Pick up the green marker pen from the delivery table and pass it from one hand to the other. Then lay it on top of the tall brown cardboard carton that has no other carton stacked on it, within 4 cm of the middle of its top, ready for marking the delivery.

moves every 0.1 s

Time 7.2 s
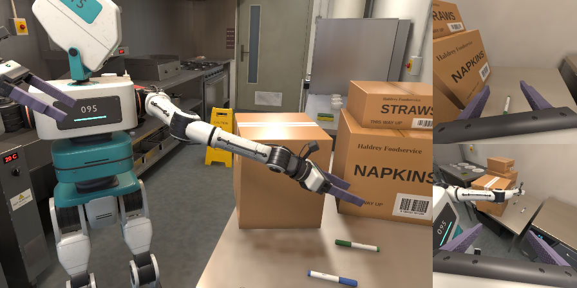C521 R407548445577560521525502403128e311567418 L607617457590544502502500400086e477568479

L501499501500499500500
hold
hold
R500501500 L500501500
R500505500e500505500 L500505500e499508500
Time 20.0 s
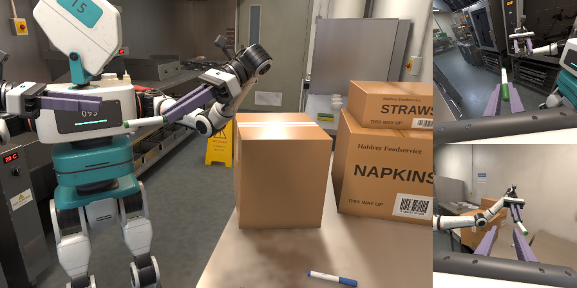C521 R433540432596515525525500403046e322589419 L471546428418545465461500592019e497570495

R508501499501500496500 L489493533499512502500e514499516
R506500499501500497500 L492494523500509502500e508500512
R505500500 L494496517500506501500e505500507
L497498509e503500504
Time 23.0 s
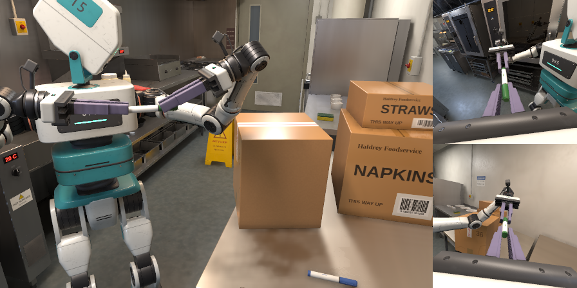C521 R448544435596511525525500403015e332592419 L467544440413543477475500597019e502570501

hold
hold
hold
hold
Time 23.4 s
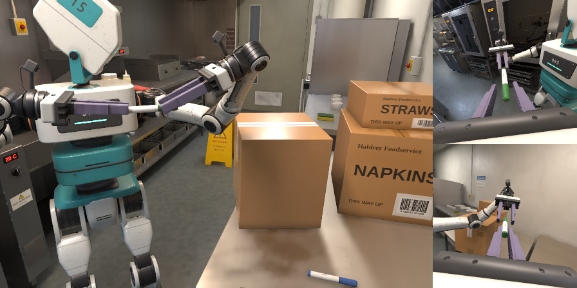C521 R448544435596511525526500403015e332591419 L467544440413543477475500597046e502570501

hold
L503495500
Re500499500 L508487502e504483505
L511482505500498499500e508476510
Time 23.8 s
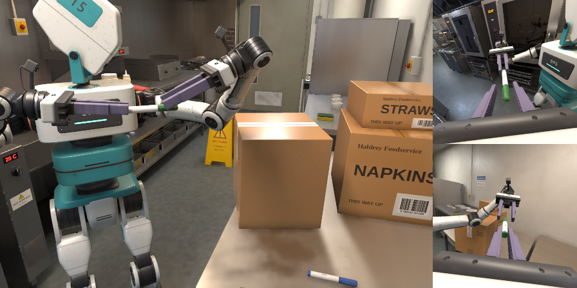C521 R448544435596511525526500403015e332591419 L468542440413543477475500597046e503566501

L512480509500495498500e511477516
Re494494498 L509484509501495498500
Re486485496 L505492504
Re480478495 L501498500500499500500
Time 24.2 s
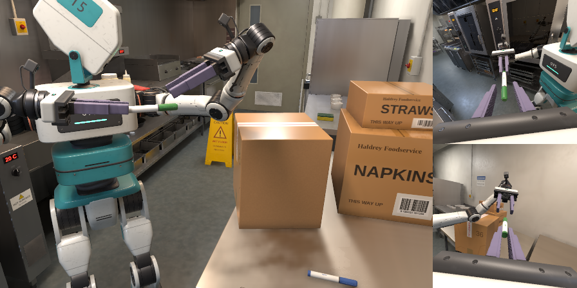C521 R448543435596511525525500403015e329588418 L472535443415546473469499595046e505560506

Re480477496
Re481476497
R500500501e484477498 L500499502500499499500
R505502504e495486498 L502495508501494497500e509498516
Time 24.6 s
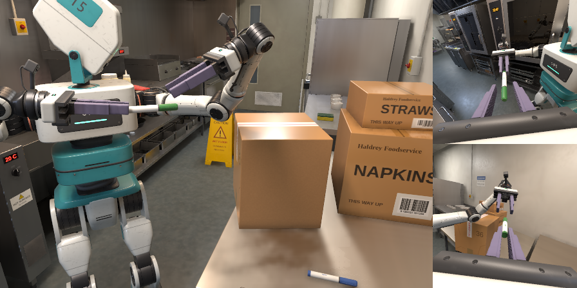C521 R448544435596511525525500403015e321578416 L472535443416546471467500595046e506560507

R513504511500499500500e508495498 L504491517502488495500e516494530
R521507520500497500500 L505490522503484494500e517493538
R527509524500497500500 L504491522503484494500e514491537
R532511528500497500500 L503493522503484494500
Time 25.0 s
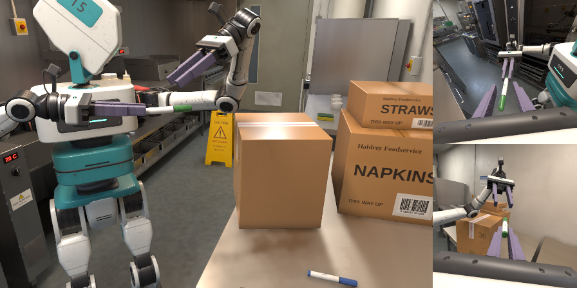C521 R458547444595511529529500404015e327577415 L474531452430555455446500584046e512557521

R535513531500496500500 L504494522503484495500
R536514533500496499500 L504494523503484496500
R536514532500496499500 L504496524503484497500
R535514532500496500500 L503497525503483498500
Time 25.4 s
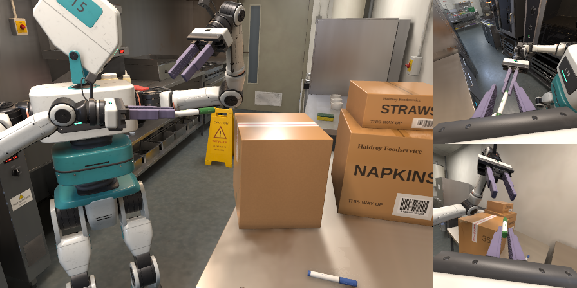C521 R474553458593510535536500407015e343578416 L475529463446561442427500568046e515555534

R535514533500497500500 L503499525503483498500
R535514533501497499500 L503500526502484499500
R534514532501496499500 L503502526502484499500
R534515532500496500500 L503504527501483499500
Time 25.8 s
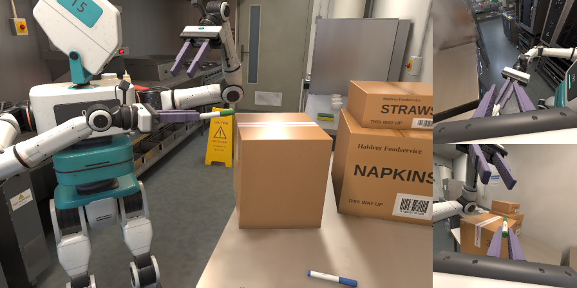C521 R489559473591510541541500409015e360580421 L477529474464564432412500547046e516554546

R534515532500497500500 L502505527501483500500
R533515533500497500500 L502506528501483500500
R533516533500497500500 L503507528500484500500
R531515531500498500500e530500521 L503507526500485500500
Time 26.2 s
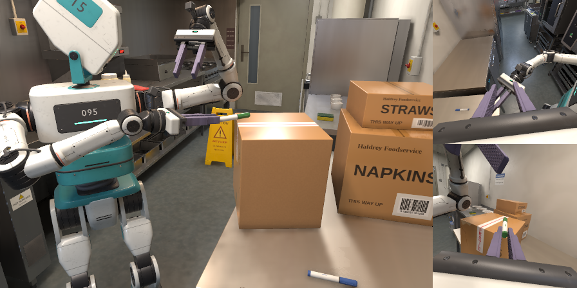C521 R503566488588510546546500411015e375582430 L478532486483564425403500522046e515555559

R528515529500498500500 L502507525500486500500
R522512524 L501506521499488500500
R518510519500499500500 L501506517499490500500
R513507514 L501504512500493500500
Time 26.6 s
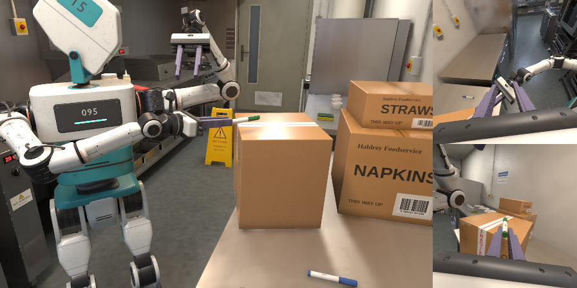C521 R513571498587510548548500412015e385582438 L478535495497562422400501505046e513557568

R509505509e508496507 L501503508500495501500
R504502504500500500500e504494502
hold
R500500500 L500500500
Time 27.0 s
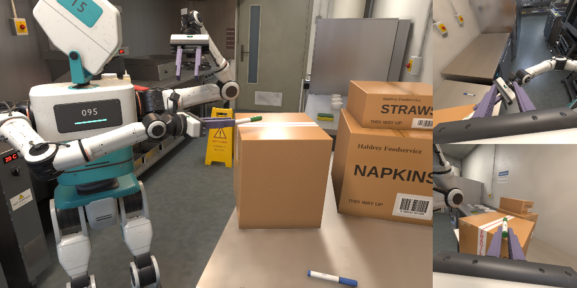C521 R514572500587510548548500412015e387581440 L478535496499562422400500502046e513557570

hold
hold
Re500489497
Re499478494
Re499473494
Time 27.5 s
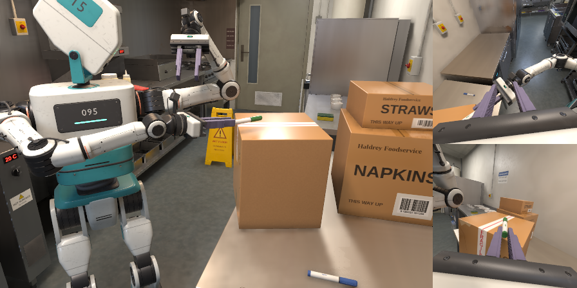C521 R514572500587510548548500412015e387576439 L478535496498562422400500502046e513557570

Re500473496
Re499475497
R501502500e500486499
R502505502500499501500e502502502
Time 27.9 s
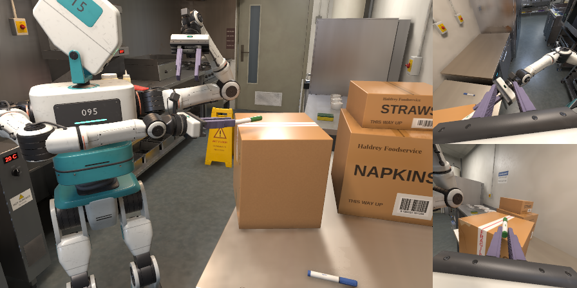C521 R515572500587510548548500412015e387567437 L478535496498562422400500502046e513557570

R504508504e504516505
R505510504499498500500e506520507
R505511503e505518507
R504510503500499500500e505512506
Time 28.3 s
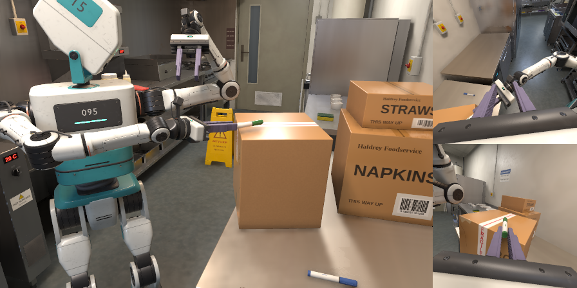C521 R516576501586511550550500413015e389574440 L478535496498562422400500502046e513557570

R503508502
R502507501
R501505500
R500503500e501497500
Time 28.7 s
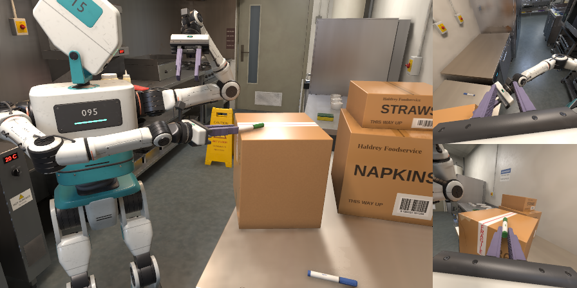C521 R517579502586511550550500414015e389577441 L478535496498562422400500502046e513557569

R500501500500500501531
R500500500
R500501501500500500500
hold
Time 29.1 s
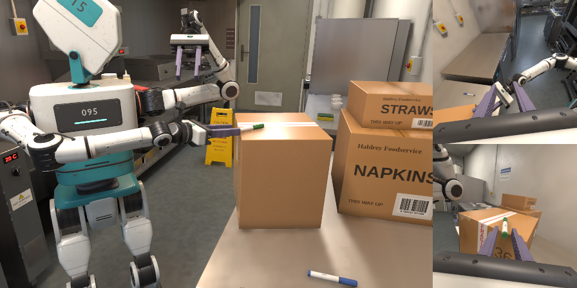C521 R517580502586512550550500414046e390575441 L478535496498562422400500502046e513557570

R500500500
hold
R498500499
R494499496
R488498492
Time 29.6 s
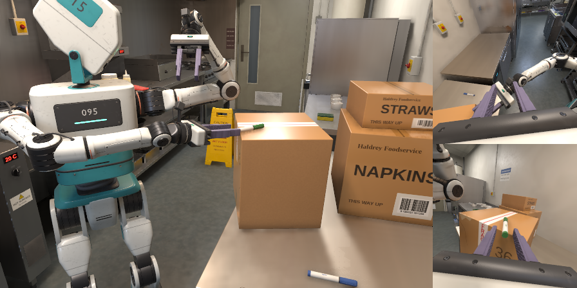C521 R516579501586512550550500414046e389575440 L479535496498562422400500502046e513557570

R481496488
R474494484 L502502500500499499460
R468494480499500501500 L507508500501497499460
R464493476499499502500 L512516499501494500460
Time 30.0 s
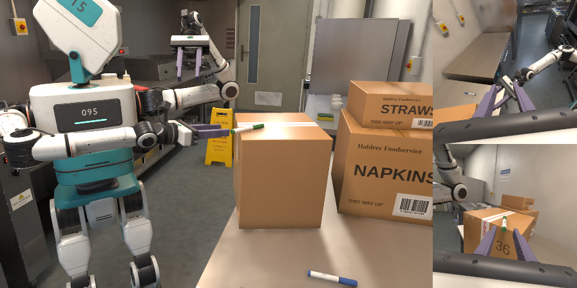C521 R506577494586512550550500413046e379568431 L480537496500563422400501500046e513558571

R462492475499499503500 L517524499501490501500
R462492475499499503500 L522530498502488500467
R463492475498500502500 L526534498502486500500
R464493475498500502500 L528537498503485501500
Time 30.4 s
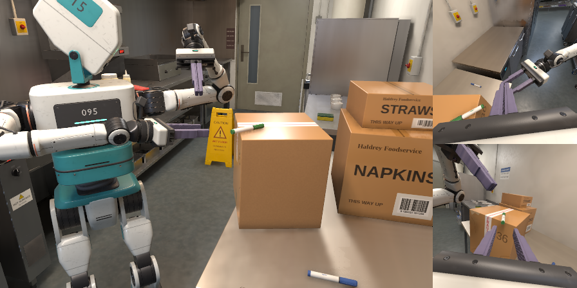C521 R491574484585516550550500414046e362564421 L487547495511564424401500486001e506563586

R466493477499499502500 L529538498504485501500e485507525
R470494480499499502500 L528536497504485501500e489505517
R475495483499499502500 L526534496504486501500
R480495487 L522530497504487501500
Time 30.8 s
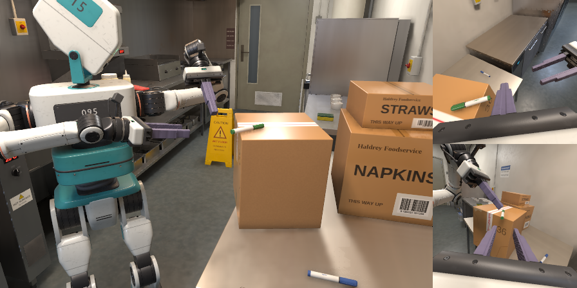C521 R476571474585520549550499414046e348565416 L501565494528569433408500462000e501565594

R486498490500499501500 L518525498504490501500
R491499494500500501500 L515519498503492501500
R496499497 L511514499502494501500
L506509499501496501500
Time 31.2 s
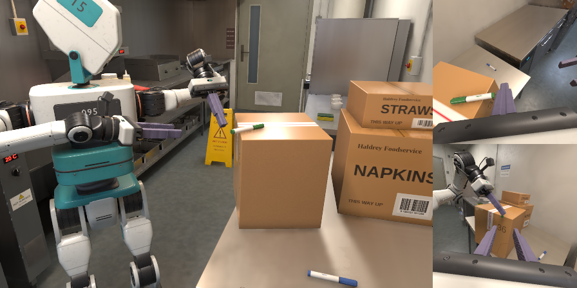C521 R471570471585521549550500414046e343567416 L508574493534573441413500450000e500564595

hold
hold
hold
L501502501
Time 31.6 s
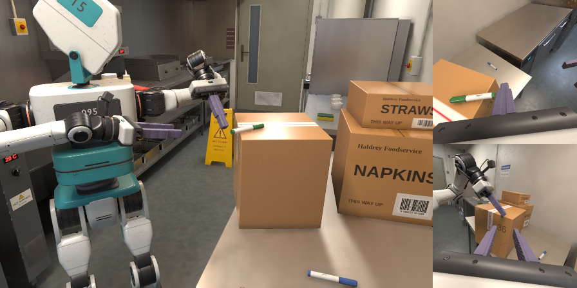C521 R472570471585521549550500414046e343567416 L508575493535573441414500449000e500564595

L501505501
L501508501
L501509502
L503508504
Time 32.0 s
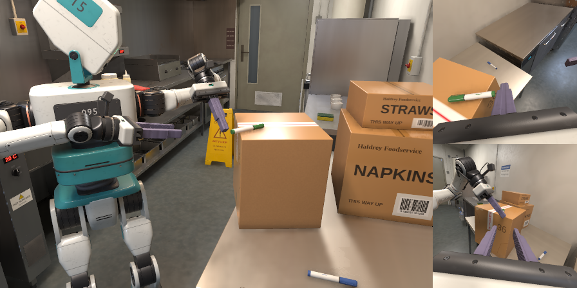C521 R472570471585521549550500414046e343567416 L509578493535573441414500449000e498565598

L505507505
L506504505
L507501504
L507500504
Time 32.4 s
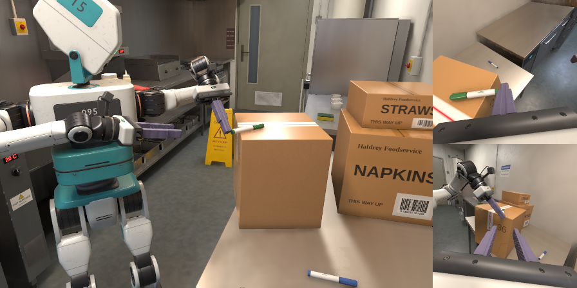C521 R472570471585521549550500414046e343567416 L511580495535573441414500449000e495565601

L507500504
L507500504
L508500504
L510500506
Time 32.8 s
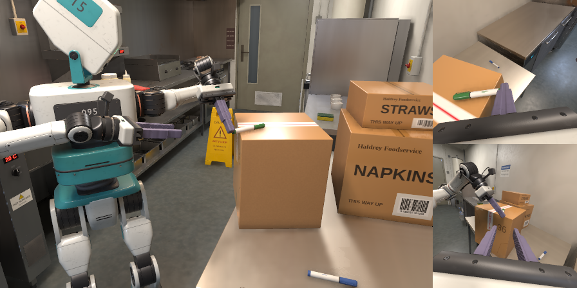C521 R472570471585521549550500414046e343567416 L514580497535573441414500449000e492565603

L512500508e496504504
L513500508
L515500509
R500500500 L516500510
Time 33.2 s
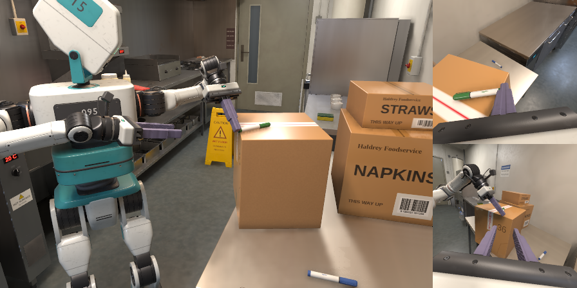C521 R472570471585521549550500414046e343567416 L520580501535573441414500449000e490567606

L516500509
L516500509
L516500509
L516500510
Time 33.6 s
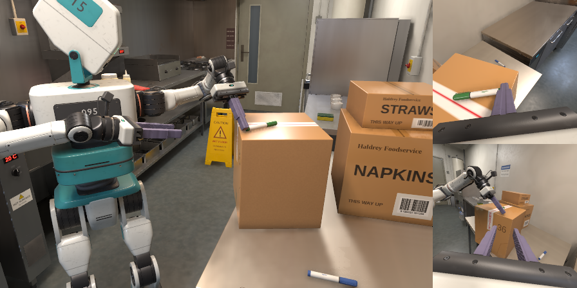C521 R472570471585521549550500414046e343567416 L527580505535573441414500449000e487567608

L516500510
L516499509
L515500509
L515500509e499504501
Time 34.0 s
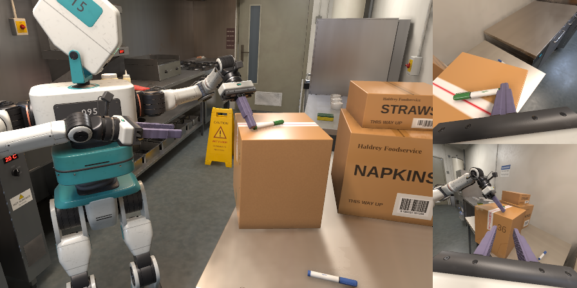C521 R472570471585521549550500414046e343567416 L534580509535573441414500449000e486567609

L515500509
L514500508
L512500508
L510500506
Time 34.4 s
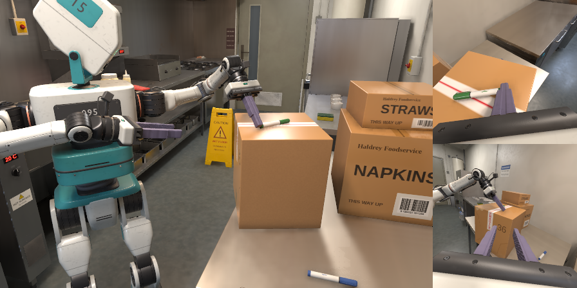C521 R472570471585521549550500414046e343567416 L540580513535573441414500449000e485568609

L508500504
L505500503
hold
L498498499
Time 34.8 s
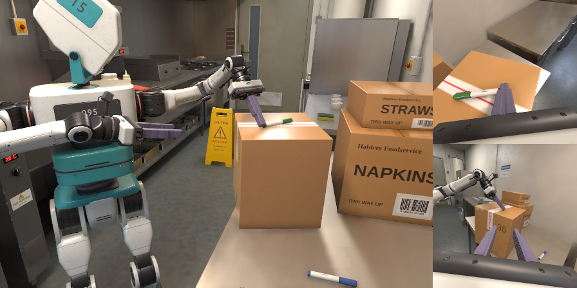C521 R472570471585521549550500414046e343567416 L542580514535573441414500449000e485568609

L495496496
L490491494
L486485493500500500540
L483477492499500499540
